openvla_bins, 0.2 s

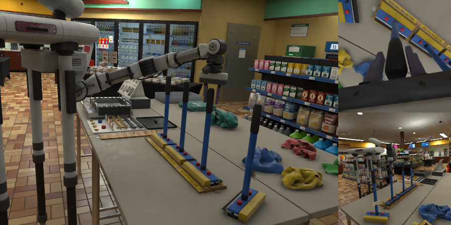R 180 -53 1162, -7 97 23, -94 -15 31, 40. Base. Camera 583, 6 -97 -24

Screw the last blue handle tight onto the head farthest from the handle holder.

128 128 128 135 42 108 94 128 128 128
